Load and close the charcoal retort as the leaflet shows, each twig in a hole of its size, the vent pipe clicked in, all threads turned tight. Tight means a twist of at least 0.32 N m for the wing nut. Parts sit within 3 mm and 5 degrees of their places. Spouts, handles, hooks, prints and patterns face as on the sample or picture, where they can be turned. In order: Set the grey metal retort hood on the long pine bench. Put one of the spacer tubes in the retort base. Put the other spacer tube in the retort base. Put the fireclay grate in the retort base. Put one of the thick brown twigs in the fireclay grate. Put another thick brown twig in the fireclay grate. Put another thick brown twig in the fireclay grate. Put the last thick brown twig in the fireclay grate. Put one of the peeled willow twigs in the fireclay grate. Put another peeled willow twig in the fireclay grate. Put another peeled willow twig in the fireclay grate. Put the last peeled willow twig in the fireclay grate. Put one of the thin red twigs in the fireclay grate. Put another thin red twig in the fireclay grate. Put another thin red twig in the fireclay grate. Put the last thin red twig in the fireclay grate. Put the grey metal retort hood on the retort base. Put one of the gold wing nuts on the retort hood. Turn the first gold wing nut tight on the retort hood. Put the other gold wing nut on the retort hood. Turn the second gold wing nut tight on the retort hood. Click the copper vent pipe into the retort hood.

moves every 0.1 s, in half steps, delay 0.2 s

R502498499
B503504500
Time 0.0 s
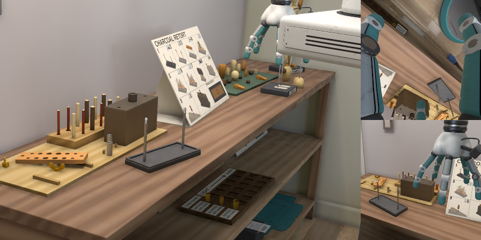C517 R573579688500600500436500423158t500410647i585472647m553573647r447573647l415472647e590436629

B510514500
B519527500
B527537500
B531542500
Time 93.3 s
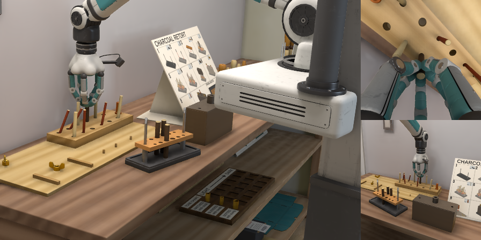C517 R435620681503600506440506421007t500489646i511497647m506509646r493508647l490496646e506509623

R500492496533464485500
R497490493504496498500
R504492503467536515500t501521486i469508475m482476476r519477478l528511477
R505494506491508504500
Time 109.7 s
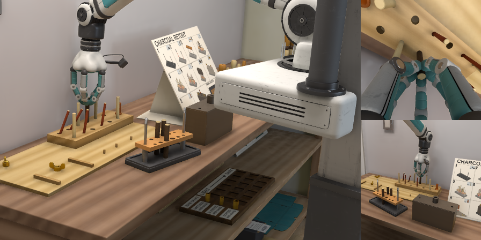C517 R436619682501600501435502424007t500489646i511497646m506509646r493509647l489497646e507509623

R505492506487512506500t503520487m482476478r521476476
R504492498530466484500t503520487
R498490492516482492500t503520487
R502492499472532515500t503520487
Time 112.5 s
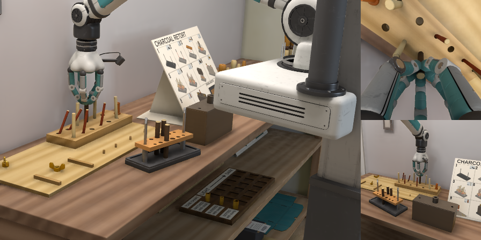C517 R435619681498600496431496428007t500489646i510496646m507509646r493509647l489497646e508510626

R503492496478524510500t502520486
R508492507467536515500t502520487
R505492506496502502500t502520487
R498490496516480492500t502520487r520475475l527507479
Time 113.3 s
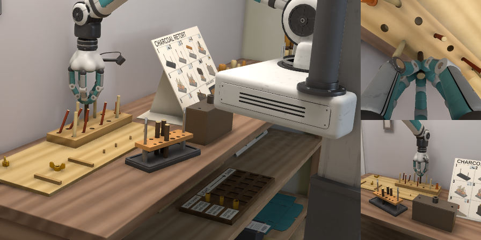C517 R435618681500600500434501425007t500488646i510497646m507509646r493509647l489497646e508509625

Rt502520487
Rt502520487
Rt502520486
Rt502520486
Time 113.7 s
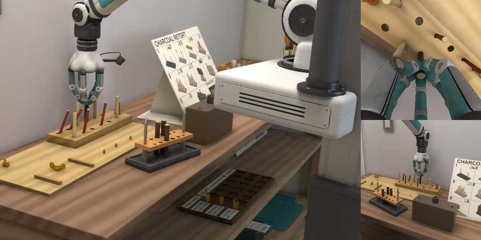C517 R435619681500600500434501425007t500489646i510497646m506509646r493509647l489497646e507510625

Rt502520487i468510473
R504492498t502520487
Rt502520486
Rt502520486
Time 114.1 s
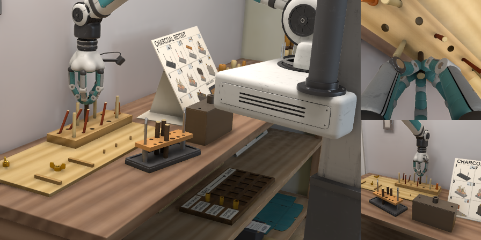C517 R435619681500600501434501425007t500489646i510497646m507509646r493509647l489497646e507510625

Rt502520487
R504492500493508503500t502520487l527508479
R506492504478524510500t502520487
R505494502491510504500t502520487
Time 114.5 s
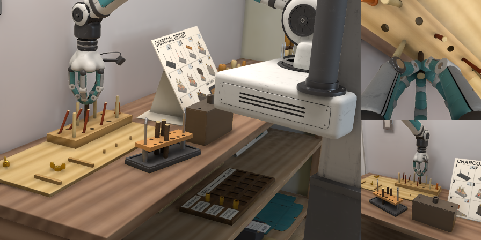C517 R435619681500600500434500425007t500489646i510497646m506509646r493509647l489497646e508509625

R503494496527468487500t502520487
R497490493531464486500t502520487
R501490497489512505500t502520487
R505492506471534514500t502520486m482477478
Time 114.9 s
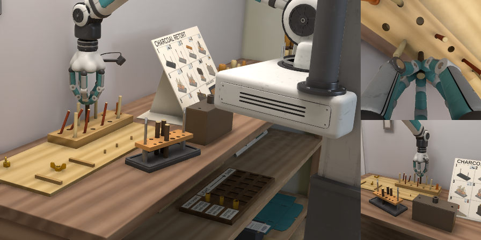C517 R435619681502600505438505421007t500488646i510497646m506509646r493509647l489496646e507509624

R506494504507492497500t502520486
R499492494531464486500t502520486
R499490494498502501500t502520487
R504492505467536515500t502520486
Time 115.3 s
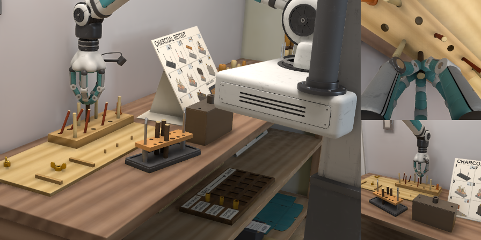C517 R436619681502600504437504422007t500488646i510497646m506509646r493509647l489496646e508509625

R505494506496502502500t502520486
R501492497533464485500t502520487
R498490492507492497500t502520487
R504492500468536517500t502520486
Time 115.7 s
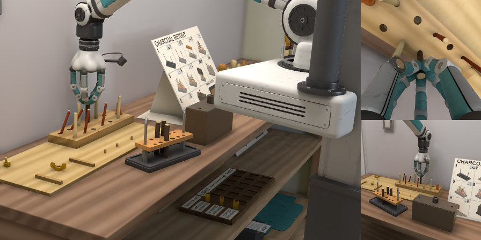C517 R436619682501600502436502424007t500489646i510497646m506509646r493509647l489497646e508510626

R505494506489512505500t502520486
R502492499530464484500t502520486
R498490490516482492500t502520487
R504490498472532515500t502520486
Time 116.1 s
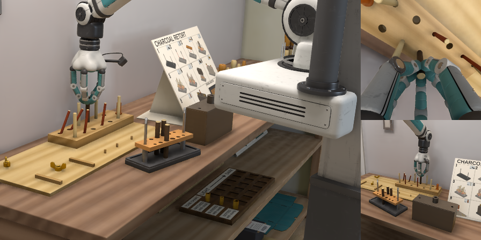C517 R436619682501600500434500425007t500489646i510497646m507509646r493509647l489497646e508510626

R505492506481522511500t502520487l527509480
R503494501525470488500t502520486
R498492490523474487500t502520487
R501490497478524510500t502520486l527509479
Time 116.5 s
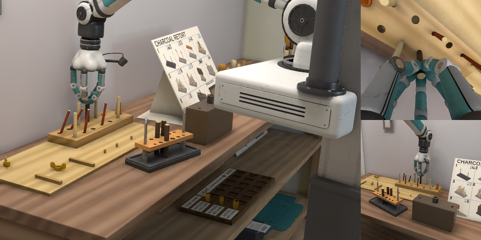C517 R436619682499600498432498426007t500489646i510497646m507509646r493509647l489497646e509510626

R505492506475528514500t502520486
R505494502516480492500t502520486
R498492492528468485500t502520487l528508479
R500490496489514505500t502520487
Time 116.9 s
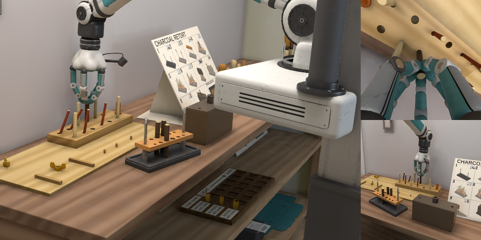C517 R436619682501600501435501424007t500488646i510497646m506509646r493509647l489496646e508509624

R505492506472534515500t502520486
R506494504505492497500t502520486
R499492494530464484500t502520487i469510473
R499490494498502501500t502520487
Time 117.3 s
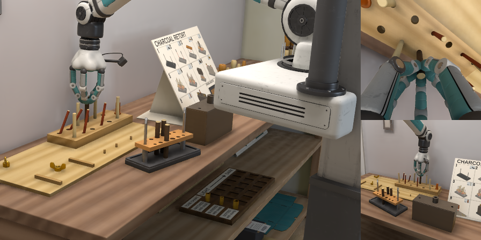C517 R436619682498600496430495429007t500489646i510496646m507509646r494509647l489497646e509510626

R506492504470536516500t502520486
R507494506496502502500t502521486
R500492496532462483500t502520486
R497490493507492497500t502520487m482478478
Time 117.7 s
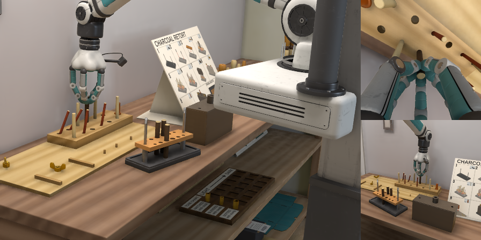C517 R436619682499600498432498427007t500488646i510496646m507509646r493509647l489497646e508510625

R503490501468536517500t502520487
R508492507489512505500t502520487
R502494499530464484500t502520487
R498492490516482492500t502520487
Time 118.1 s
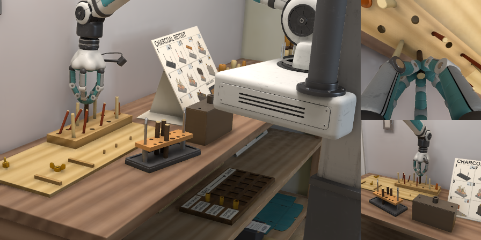C517 R436618681497600494429494430007t500489646i510496646m507509646r494509647l489497646e508510626

R502492499472532515500t502521486m483478479
R505492506480522509500t502521486
R504492500525470486500t502520486
R498490492524474489500t502520486
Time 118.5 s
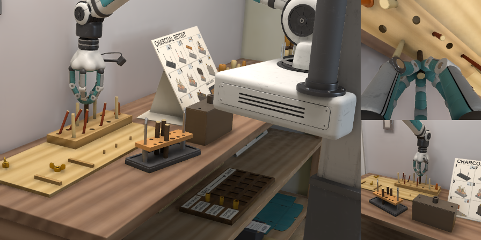C517 R436618681497600494429494430007t500489646i510496646m507509646r494509647l489497646e508510626

R501490497479524512500t502520486
R505492506475528514500t502520486
R505494502515480491500t502520487
R498492492526468486500t502520487
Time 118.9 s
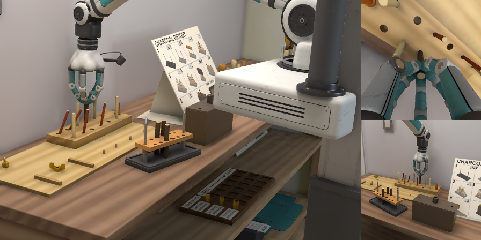C517 R436618681497600495429495429007t500489646i510496646m507509646r494509647l489497646e508509625

R500492496489514505500t502520487m482478479
R507492506472534515500t502520486
R506494504507492497500t502520486
R499492494530464484500t502520486
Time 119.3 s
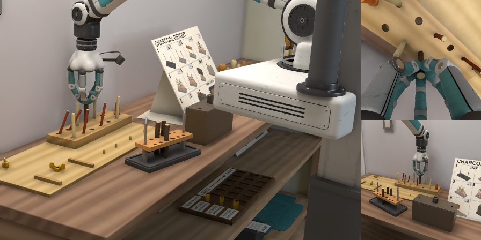C517 R436618681499600497430497428007t500489646i510497646m507509646r494509647l489497646e508509625

R497490493498502501500t502520486
R504492505468536517500t502520486
R507492506496502502500t502520486
R503492496532462483500t502520487
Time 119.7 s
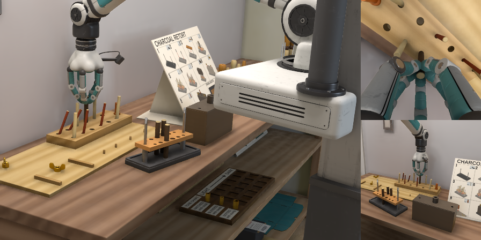C517 R435618681497600495429495430007t500489646i510496646m507509646r494509647l489497646e509510626

R498490492507492497500t502520487
R503492501468536517500t502520486l528510478
R505494506489512505500t502521486m483478479
R502492499530464484500t502520486l528508478
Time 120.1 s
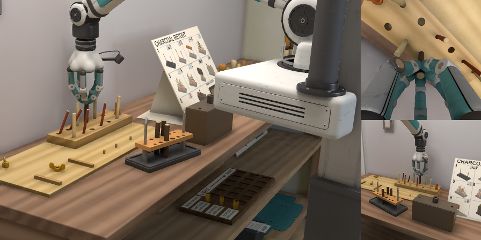C517 R435618681500600500433500426007t500488646i510497646m506509646r493509647l489497647e507508624

R498490490516482492500t502520487
R502492499472534515500t502520486r521476475l528509478
R506494508472532515500t502520486i468508473
R504492505504494498500t502520486
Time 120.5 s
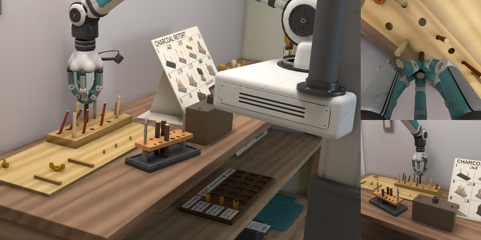C517 R435618680501600502435502424007t500488646i510497646m506509646r493508647l489496646e507508623

R499490494516480492500t502520487
R499490494509488496500t502520487
Rt502520487
Rt502520486
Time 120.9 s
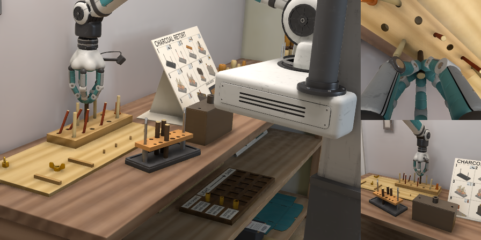C517 R435618681500600500434500425007t500488646i510496646m507509646r494509647l489497646e508509625

Rt502520486i469509473
Rt502520486
Rt502520487
Rt502520487
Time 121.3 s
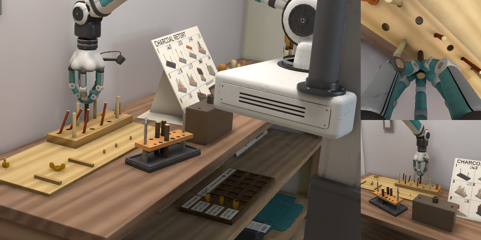C517 R435618681500600500434500425007t500488646i510497646m507509646r493509647l489496646e508509625

Rt502520487
Rt502520487
Rt502520486
Rt502520486
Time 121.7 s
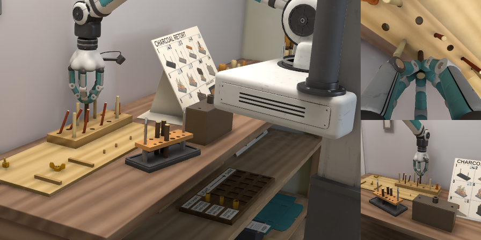C517 R435618681500600500434500425007t500488646i510497646m507509646r493509647l489496646e508509625

R504494500493510503500t502520486
R505494502478524510500t502520487
R505494502491510504500t502520487
R503494496528468485500t502520487i469510474r520475475
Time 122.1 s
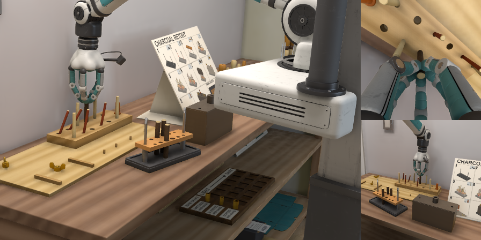C517 R435618681498600496430496428007t500489646i510496646m507509646r494509647l489497646e508509625

R498490492533464485500t502520487m481478479
R501490497490512507500t502520487m482478479
R507492506470532516500t502520486
R506494504505492497500t502520486
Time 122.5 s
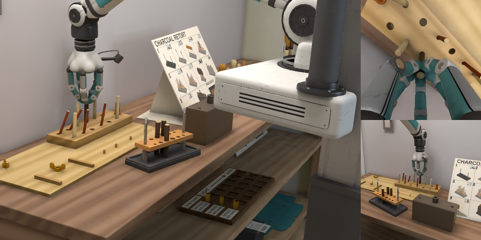C517 R435618680502600505438505422007t500488646i511497646m506509646r493508647l489496646e507508623

R500492496530466484500t502520487
R497490495498502501500t502520487
R504492503470536516500t502520487
R507494506498502501500t502520486
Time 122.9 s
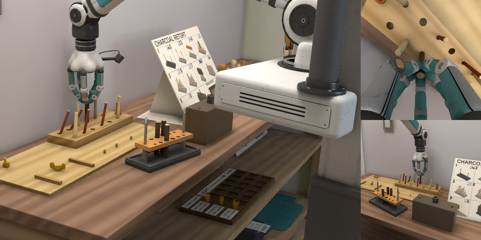C517 R435618681503600506439506421007t500488646i511497646m506509646r493508647l489496646e507508623

R501492497532462483500t502520487
R498490492507492497500t502520487
R503490501468536517500t502520486
R507494506487512506500t502520486i468508474
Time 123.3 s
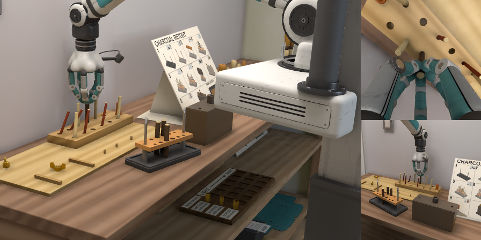C517 R435618681503600507440508420007t500488646i511497646m506509646r493508647l489496646e507508623

R502492499530464484500t502520487
R498490492516482492500t502520487i469509474
R503490501472534515500t502520486
R508494507480522509500t502521486l528510478
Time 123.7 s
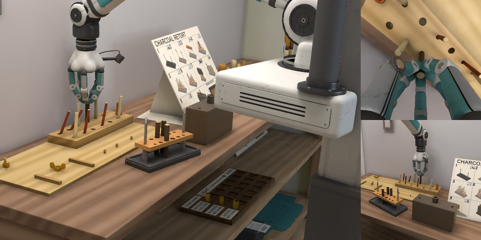C517 R435618681503600507441508420007t500488646i511497646m506509646r493508647l489496646e507508623

R503494501525470486500t502520486l528508478
R498492490524474489500t502520487
R501490497479524512500t502520486l528509478
R507492506475528512500t502520486l528510478
